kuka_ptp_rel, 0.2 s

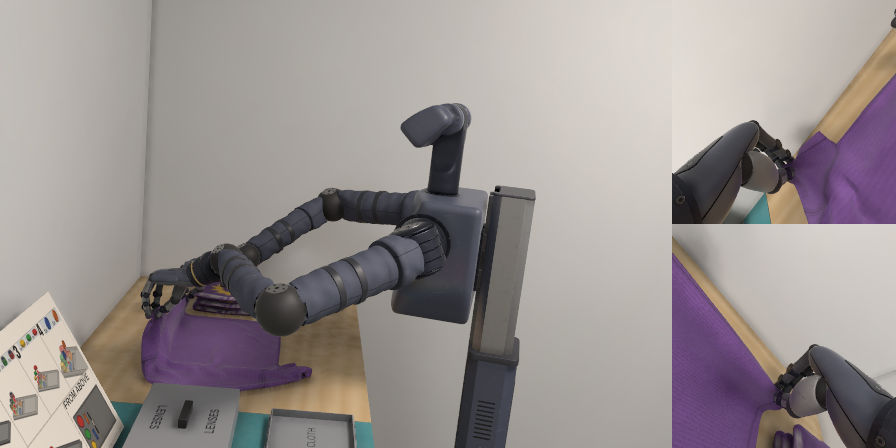R joints 85 22 -111 80 18 -56 80, 718 -105 871, 42 -24 -88, 90 23 37, 0, tips 13 36 125, 21 49 125, 4 49 126, -12 46 122, -27 49 110. L joints 65 51 -73 107 24 -62 58, 639 226 942, 36 9 -93, -93 11 -35, 0, tips 15 -37 125, 23 -51 126, 4 -52 126, -12 -47 122, -28 -49 109. Torso joints 668. Base. Camera -98 1748 1536, 21 -95 -21, -97 -24 9

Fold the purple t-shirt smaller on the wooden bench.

R: PTP_REL {A1 -0.11, A2 0.35, A3 -0.04, A4 1.13, A5 -0.98, A6 -0.99, A7 0.56}
L: PTP_REL {A1 -1.14, A2 0.63, A3 0.24, A4 2.36, A5 -2.57, A6 -1.20, A7 2.16}
